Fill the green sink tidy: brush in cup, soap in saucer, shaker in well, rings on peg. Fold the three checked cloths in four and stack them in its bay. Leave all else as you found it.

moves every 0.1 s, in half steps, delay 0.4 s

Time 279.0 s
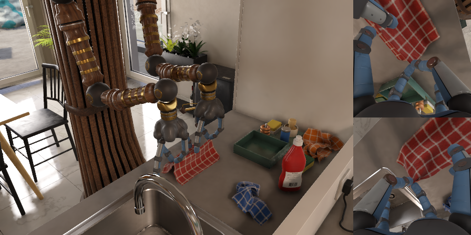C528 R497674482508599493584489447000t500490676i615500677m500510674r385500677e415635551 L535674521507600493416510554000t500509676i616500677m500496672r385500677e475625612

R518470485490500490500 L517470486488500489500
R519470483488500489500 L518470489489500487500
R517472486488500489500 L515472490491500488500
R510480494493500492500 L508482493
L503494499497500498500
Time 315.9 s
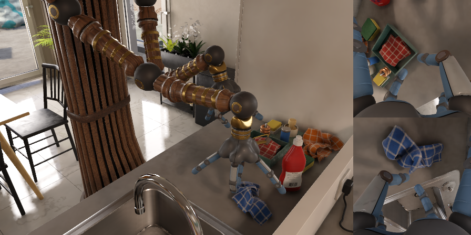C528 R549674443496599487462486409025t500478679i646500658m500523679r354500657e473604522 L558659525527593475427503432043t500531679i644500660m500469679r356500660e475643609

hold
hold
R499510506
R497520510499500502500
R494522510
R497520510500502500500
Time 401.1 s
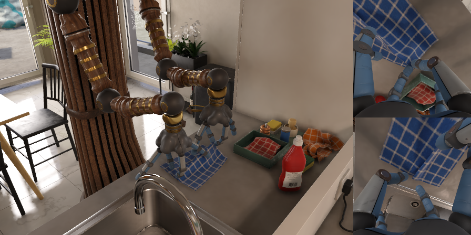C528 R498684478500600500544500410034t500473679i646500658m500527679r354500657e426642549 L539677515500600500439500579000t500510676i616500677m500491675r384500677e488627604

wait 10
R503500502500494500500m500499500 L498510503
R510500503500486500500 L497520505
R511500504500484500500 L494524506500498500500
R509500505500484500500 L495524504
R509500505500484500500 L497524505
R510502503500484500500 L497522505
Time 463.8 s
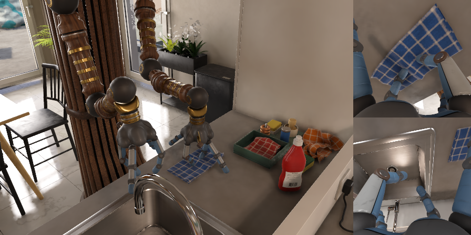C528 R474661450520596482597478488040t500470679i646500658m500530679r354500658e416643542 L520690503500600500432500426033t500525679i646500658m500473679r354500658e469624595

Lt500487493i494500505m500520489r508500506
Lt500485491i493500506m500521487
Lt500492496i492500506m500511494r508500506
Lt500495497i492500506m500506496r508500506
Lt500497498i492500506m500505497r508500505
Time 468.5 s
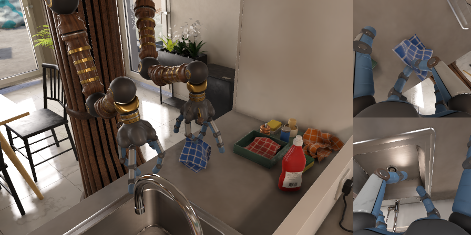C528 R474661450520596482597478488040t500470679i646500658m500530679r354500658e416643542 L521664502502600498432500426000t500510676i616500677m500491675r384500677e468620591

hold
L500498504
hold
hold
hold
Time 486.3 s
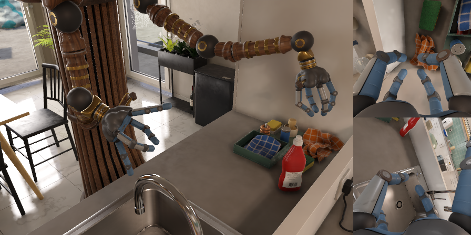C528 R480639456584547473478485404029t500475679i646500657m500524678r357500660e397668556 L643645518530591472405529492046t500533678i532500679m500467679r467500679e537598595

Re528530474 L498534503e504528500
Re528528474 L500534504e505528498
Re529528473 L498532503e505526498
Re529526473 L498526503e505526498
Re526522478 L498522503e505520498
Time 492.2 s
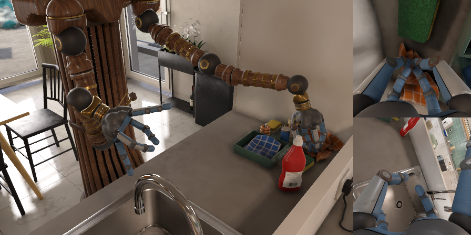C528 R480639456584547473478485404029t500475679i646500657m500524678r357500660e413686541 L645687515530591473405529492009t500514677i513500678m500485677r487500677e539619596

L500474504
L501468507
L504460509
L503458511
L503456511
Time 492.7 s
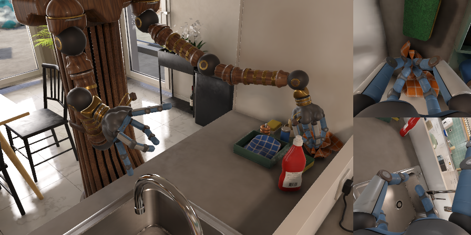C528 R480639456584547473478485404029t500475679i646500657m500524678r357500660e413686541 L644681515530591473405529492009t500514677i513500678m500485677r487500677e538620596

L502458508
L502460508
L502474508
L500492504
hold
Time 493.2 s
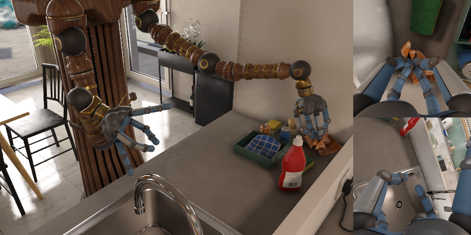C528 R480639456584547473478485404029t500475679i646500657m500524678r357500660e413686541 L645671516530591472405529492009t500514677i513500678m500485677r487500677e539618595

hold
hold
hold
hold
hold
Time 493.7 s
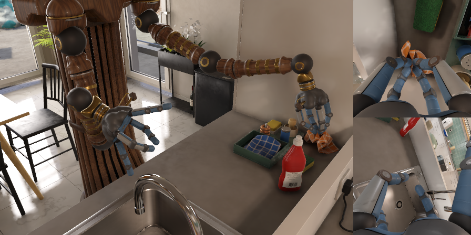C528 R480639456584547473478485404029t500475679i646500657m500524678r357500660e413686541 L646666517530591473405529492009t500514677i513500678m500485677r487500677e540616595

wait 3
L498496503
L498492503
R500500504e493494508 L498488503e504478500
Re489490512 L498486503e504472500
Re488488514 L499482506e504470500
Re488486514 L499480506e504470500
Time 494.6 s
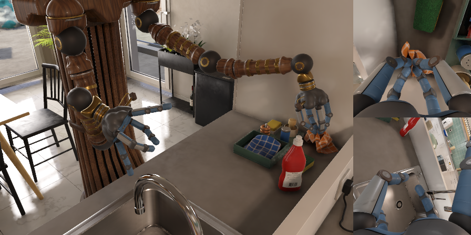C528 R480639456584547473478485404029t500475679i646500657m500524678r357500660e413686541 L646665517530591473405529492009t500514677i513500678m500485677r487500677e540616595

Re485484515 L498476503e504466500
Re484482516 L498472503e504464500
Re482478520 L498470503e506460501
Re479476521 L497468505e506458501
Re478474520 L499464506e504456500
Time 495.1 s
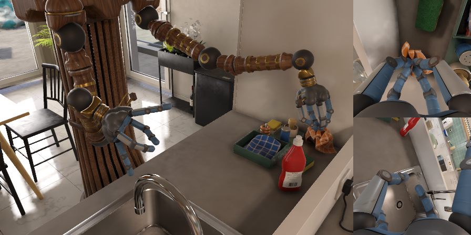C528 R480639456584547473478485404029t500475679i646500657m500524678r357500660e410683544 L646661517530591473405529492009t500514677i513500678m500485677r487500677e540611595

R499500502e477472521 L498462503e504452500
Re477468521 L498460503e504450500
Re476466523 L498458503e504450500
Re476466523 L498456503e506448501
Re478464522 L499456506e506448501
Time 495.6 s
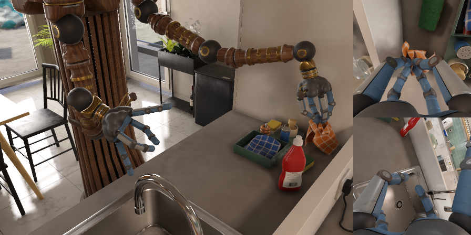C528 R480639456584547473478485404029t500475679i646500657m500524678r357500660e404677550 L646652517530591473405529492009t500514677i513500678m500485677r487500677e540603595

Re479464521 L499456506e504448500
Re479464518 L498454503e505446498
Re480464516 L498454503e505446498
Re482462515 L498454503e504448500
Re482462515 L498454503e504448500
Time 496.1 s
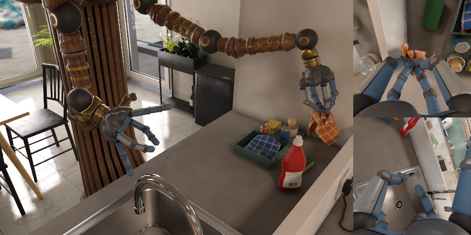C528 R480640456584547473478485404029t500475679i646500657m500524678r357500660e397668556 L646640517530591473405529492009t500514677i513500678m500485677r487500677e540592595

Re483462514 L497454505e506448501
Re483462514 L497456505e506448501
Re486460513 L500458504e504448500
Re487460511 L500458504e504448500
Re487460511 L498460503e504450500
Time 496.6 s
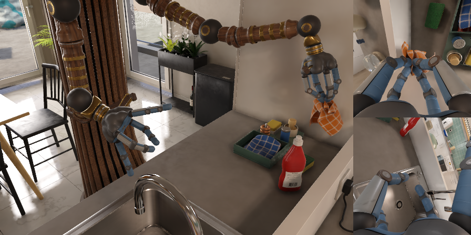C528 R480640456584547473478485404029t500475679i646500657m500524678r357500660e391657561 L646628517530591473405529492009t500514677i513500678m500485677r487500677e540580595

R500496504e490460510 L498464503e504450500
Re491460509 L497466505e504450500
Re492462507 L497468505e506454501
Re494468503 L497470505e506460501
Re496476503 L499474506e506464501
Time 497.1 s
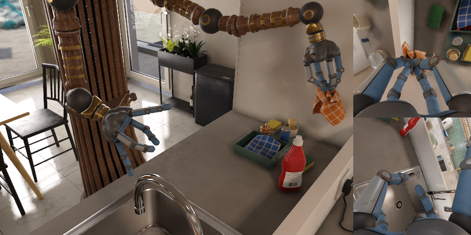C528 R480640456584547473478485404029t500475679i646500657m500524678r357500660e386644566 L646616517530591473405529492009t500514677i513500678m500485677r487500677e540566595

Re499480502 L498476503e504468500
R498496503e500482500 L498480503e504470500
Re501486498 L498482503e504474500
L497486505e504480500
L499490506
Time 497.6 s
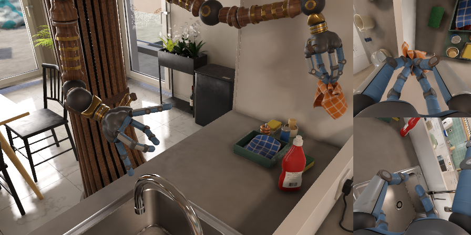C528 R480640456584547473478485404029t500475679i646500657m500524678r357500660e383636568 L646609517530591473405529492009t500514677i513500678m500485677r487500677e540560595

hold
hold
hold
hold
hold
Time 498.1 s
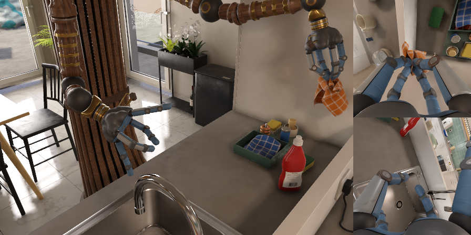C528 R480639456584547473478485404029t500475679i646500657m500524678r357500660e382633569 L646606517530591473405529492009t500514677i513500678m500485677r487500677e540556595

hold
hold
hold
L468496496497504498500
L436494487495508497500
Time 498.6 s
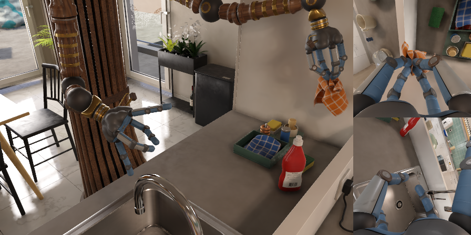C528 R480639456584547473478485404029t500475679i646500657m500524678r357500660e382633569 L646606517530591473405529492009t500514677i513500678m500485677r487500677e540556595

L421494486496510495500
L423492487494512494500
L424494485493512496500
L426494484495510497500
L425494483495510497500
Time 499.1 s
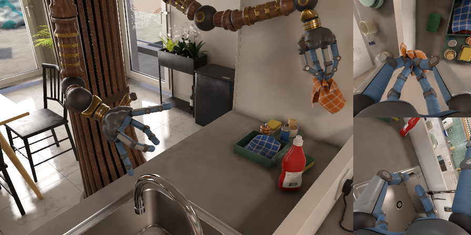C528 R480639456584547473478485404029t500475679i646500657m500524678r357500660e382633569 L637605514530590469405530495009t500514677i513500678m500485677r487500677e534565594

L424494485495512497500
L424494485496512495500
L425494483496510495500
L431496480495510497500
L438496479494510499500
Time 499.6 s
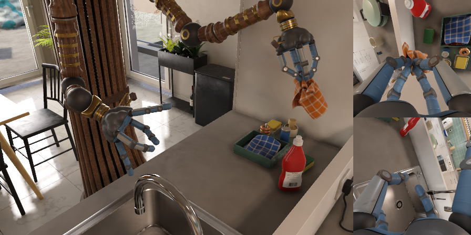C528 R480639456584547473478485404029t500475679i646500657m500524678r357500660e382633569 L614603509531586460407535504009t500514677i513500678m500485677r487500677e516586594

L443498479494508499500
L443500479495508497500
L441498478493510496500
L442498481492510498500
L443498479494508499500
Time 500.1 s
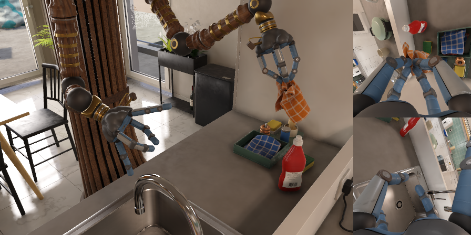C528 R480639456584547473478485404029t500475679i646500657m500524678r357500660e382633569 L597603503530583454408539510009t500514677i513500678m500485677r487500677e507593595

L444498480495508497500
L443498479495508497500
L443500479495508497500
L441498478493510496500
L443500479495510497500
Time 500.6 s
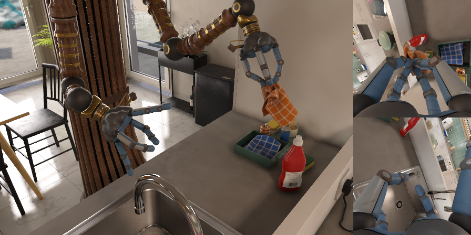C528 R480639456584547473478485404029t500475679i646500657m500524678r357500660e382633569 L579602495528579446411543516009t500514677i513500678m500485677r487500677e497601597

L443498479494508499500
L444498480494508499500
L455498486497506498500
L470498492
L478498495e484500496
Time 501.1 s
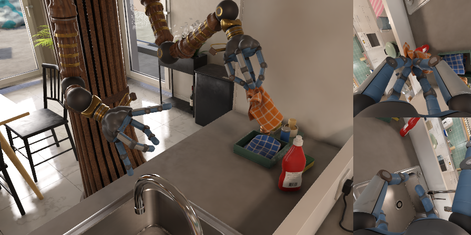C528 R480639456584547473478485404029t500475679i646500657m500524678r357500660e382633569 L565602489526576441414546520009t500514677i513500678m500485677r487500677e491605599

L478498495
L475498495
L477498496
L485498498
hold
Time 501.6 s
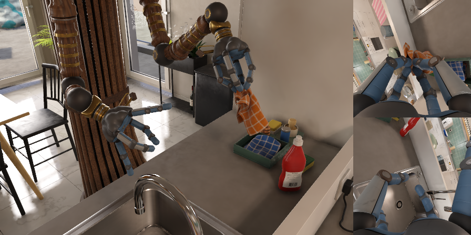C528 R480639456584547473478485404029t500475679i646500657m500524678r357500660e382633569 L554602484525574438415547522009t500514677i513500678m500485677r487500677e485607599

hold
hold
hold
hold
L501498503
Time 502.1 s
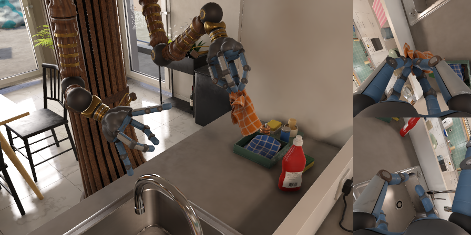C528 R480639456584547473478485404029t500475679i646500657m500524678r357500660e382633569 L551603483525574438415547522009t500514677i513500678m500485677r487500677e484607599

hold
hold
hold
hold
hold
